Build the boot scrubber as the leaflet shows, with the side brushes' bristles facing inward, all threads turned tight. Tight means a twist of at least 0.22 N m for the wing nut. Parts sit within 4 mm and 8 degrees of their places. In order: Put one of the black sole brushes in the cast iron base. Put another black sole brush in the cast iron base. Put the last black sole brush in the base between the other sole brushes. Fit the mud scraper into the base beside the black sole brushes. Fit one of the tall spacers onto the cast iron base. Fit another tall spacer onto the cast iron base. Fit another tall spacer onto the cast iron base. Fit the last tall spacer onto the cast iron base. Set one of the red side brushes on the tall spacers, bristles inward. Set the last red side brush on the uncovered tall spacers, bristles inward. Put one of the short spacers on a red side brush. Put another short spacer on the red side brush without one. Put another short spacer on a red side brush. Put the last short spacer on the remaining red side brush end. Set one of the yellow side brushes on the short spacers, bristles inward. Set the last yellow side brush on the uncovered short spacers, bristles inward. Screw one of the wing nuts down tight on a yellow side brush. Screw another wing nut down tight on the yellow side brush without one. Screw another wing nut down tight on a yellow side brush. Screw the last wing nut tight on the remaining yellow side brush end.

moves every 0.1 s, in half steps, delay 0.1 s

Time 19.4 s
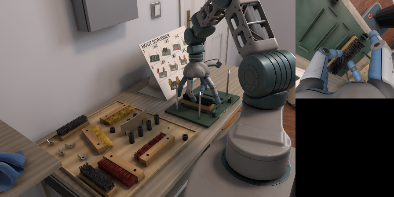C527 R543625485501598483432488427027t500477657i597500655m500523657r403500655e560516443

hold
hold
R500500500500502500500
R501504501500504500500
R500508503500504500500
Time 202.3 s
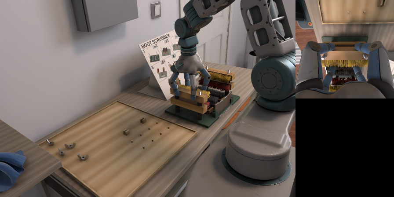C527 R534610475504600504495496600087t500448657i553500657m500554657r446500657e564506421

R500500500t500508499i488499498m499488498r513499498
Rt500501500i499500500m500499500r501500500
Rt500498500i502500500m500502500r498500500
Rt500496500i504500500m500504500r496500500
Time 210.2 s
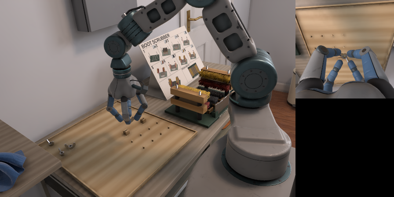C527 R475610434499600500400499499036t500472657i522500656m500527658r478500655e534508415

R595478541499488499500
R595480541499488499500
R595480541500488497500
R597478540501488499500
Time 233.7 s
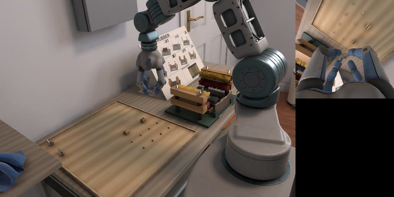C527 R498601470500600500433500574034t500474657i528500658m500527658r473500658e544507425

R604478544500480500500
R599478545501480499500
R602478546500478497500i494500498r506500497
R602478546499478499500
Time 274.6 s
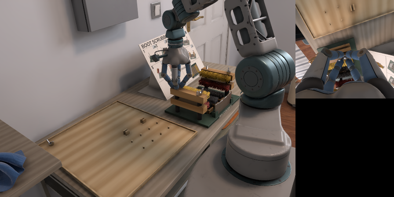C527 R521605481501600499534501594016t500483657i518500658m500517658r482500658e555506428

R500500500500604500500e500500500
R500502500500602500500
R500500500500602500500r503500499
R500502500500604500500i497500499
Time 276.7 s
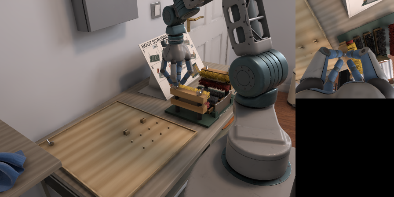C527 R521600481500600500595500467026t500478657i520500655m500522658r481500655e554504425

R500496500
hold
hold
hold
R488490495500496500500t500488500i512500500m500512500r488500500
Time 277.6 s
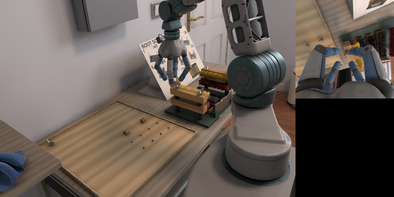C527 R515596478499600499597501474047t500467657i533500657m500533658r468500657e553503424

R398516457498464504500
R398516457500464506500
R395516457500462506500
R395516457501462507500
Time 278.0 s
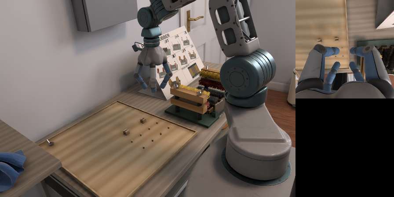C527 R494600470497600498600503501050t500466657i534500657m500534658r466500657e542504424

R396516459501462507500
R398516457501464507500
R398514457502464506500e440522502
R398514457502462506500
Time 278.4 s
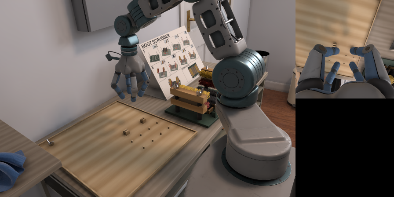C527 R472603460493600497596507528050t500466657i534500657m500534658r466500657e529507425

R399516459501462507500
R396516459501464507500
R396516459504464507500
R398516457504462507500
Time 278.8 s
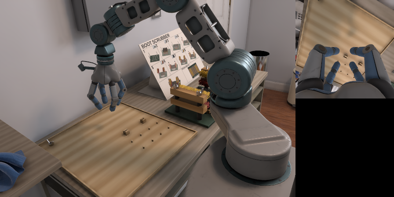C527 R450607451490599496584510553050t500466657i534500657m500534658r466500657e515512425

R396516459504464507500
R396516459504464507500
R396516459504464507500
R397518463504466507500e426550489
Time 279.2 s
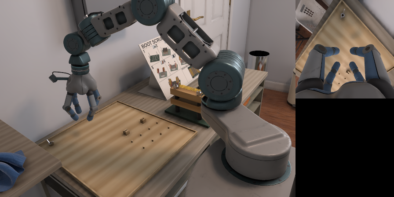C527 R428610442487599495566512574050t500466657i534500657m500534658r466500657e499519422

R398524470504468507500e427558490
R404536486502476506500
R411544502502484506500
R425548515503492503500
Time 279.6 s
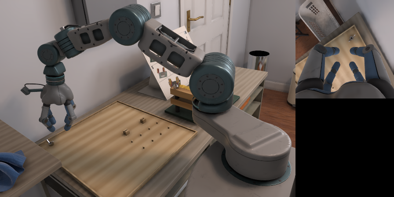C527 R409614436485599494549513587050t500466657i534500657m500534658r466500657e482531420

R442546522
R463538519
R482530510
R494514505
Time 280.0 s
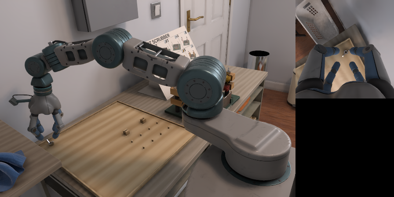C527 R394625439485599494543512589050t500466657i534500657m500534658r466500657e470545420

R500504503
hold
R501500501
hold
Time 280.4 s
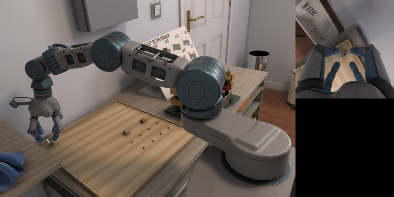C527 R393627439484599494544512589050t500466657i534500657m500534658r466500657e470547420

R500510500
R501526501
R501536501500500503500
R501534499
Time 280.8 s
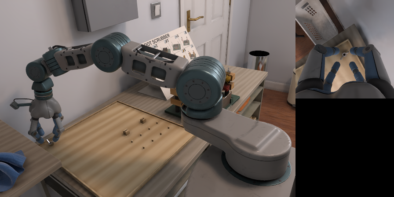C527 R393629440484599494544512589050t500466657i534500657m500534658r466500657e469548420

R501522499
R499510499
hold
hold
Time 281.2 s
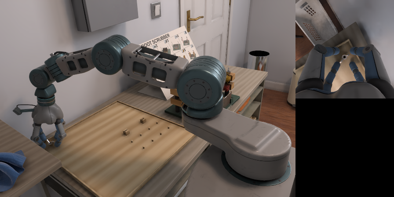C527 R393634440483598494544513589050t500466657i534500657m500534658r466500657e469549421

hold
Rt500504500i495500500m500495500r505500500
hold
Rt500504500i495500500m500495500r505500500
Rt500504500i495500500m500495500r505500500
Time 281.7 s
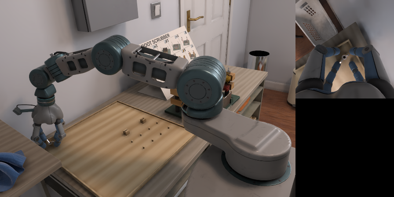C527 R393634440483598494544513589044t500468657i531500657m500531658r469500657e469549420

Rt500502500i497500499m500496499r503500499
Rt500503499i494500498m500494498r506500498
R500498500
R500482500t500504499i493500498m500495498r507500498
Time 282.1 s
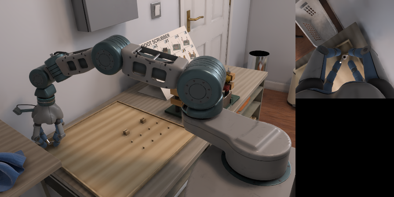C527 R393634440483598494544513589035t500472657i528500657m500526657r471500657e469549420

R504464499
R528448489e531454502
R546446480
R541462485t500498501i499500500m500505502r502500500
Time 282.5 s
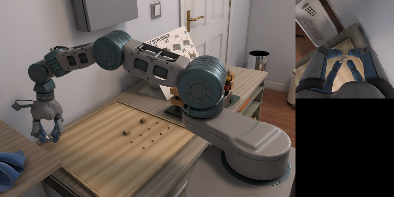C527 R395628439483598495544513589027t500476656i527500657m500522655r472500657e472544420

hold
R500500497500498497500t500498501
Rr503500499
Ri498500500r504500499
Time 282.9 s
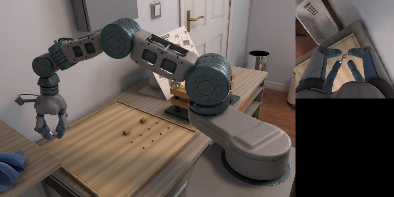C527 R400623437483598495544513589032t500474657i528500658m500525657r471500658e477538420

R503500500
R531490499500492500500i497500499
R574474499503484500500i496500499r504500499
R590470511504474499500
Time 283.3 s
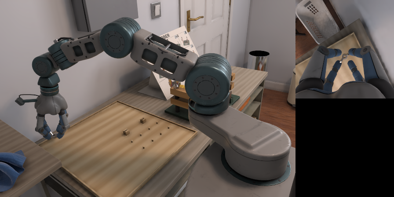C527 R402623436484599494541512590034t500474657i529500658m500526657r472500658e479536420

R582478526506466498500i495500498r504500498
R569490535506462495500r505500498
R567490539507462496500i495500498
R567488539507462496500i495500498
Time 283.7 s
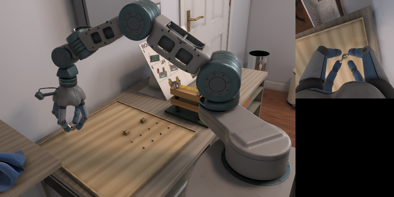C527 R420618441485599496520507598034t500474657i528500658m500526657r472500658e492526423

R564488539504462496500
R564490539504462496500r506500498e546490518
R567490539504462496500i494500498e547490517
R567488539504464496500e545486514
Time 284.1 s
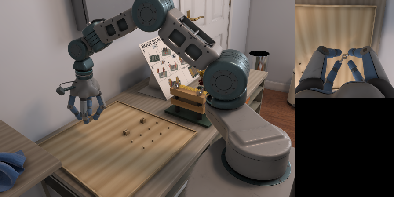C527 R433616449489599496492503600034t500474657i528500658m500526657r472500658e502523426

R564490539504464496500e543488512
R564492539504462496500r507500497
R567490539504462496500
R564488539504462496500i493500497
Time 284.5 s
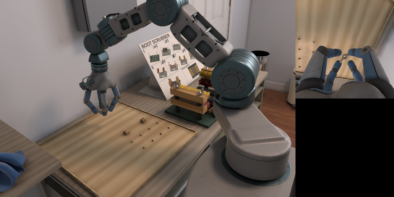C527 R448614458492600497465500594034t500474657i528500658m500526657r472500658e512520429

R564490539504462496500
R566490541504462496500
R567490539503464495500r507500497
R566490538503464495500r508500497
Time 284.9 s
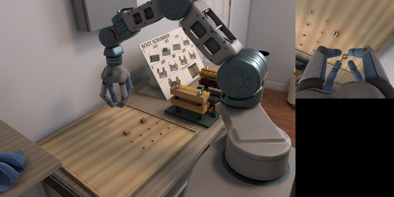C527 R462611466494600499440498580034t500474657i527500658m500526657r472500658e521517431

R564490539503462495500
R564488539502462496500i493500497
R564490539502462496500
R567490539502462496500i492500497r509500497
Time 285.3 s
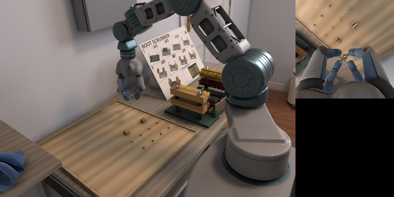C527 R475609475498600499421499561034t500474657i527500657m500526657r472500658e528516433

R566490538502462496500
R566490538502462496500
R564490539502462493500i492500498e532502506
R564490539502462493500e531504507
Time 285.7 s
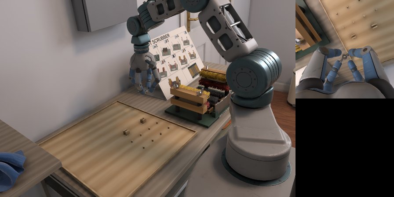C527 R488607482500600500408500540034t500474657i527500657m500526657r472500658e536515435

R564490539500462494500r509500497e529502509
R564490539499462496500i491500497e529500509
R566488541500462494500r509500497e525498507
R567488539500464494500r510500497e526502509
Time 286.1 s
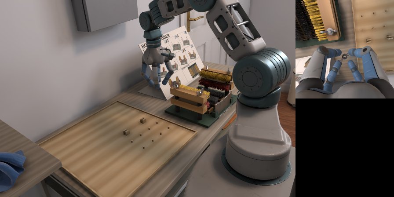C527 R503605491504600501400504509034t500474657i528500658m500526657r473500658e542515437

R566490538500464494500
R564490539499462496500
R564490539499462496500i490500496
R564490539500462494500r510500496
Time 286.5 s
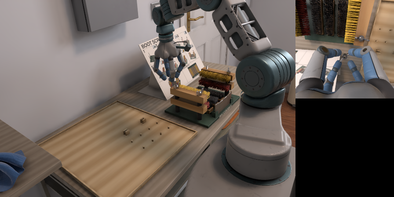C527 R516603499506600502401506485034t500474657i528500658m500526657r473500658e548516439

R566490538499462493500
R566490538499462493500i490500496
R564490539498462494500
R566490541498462494500
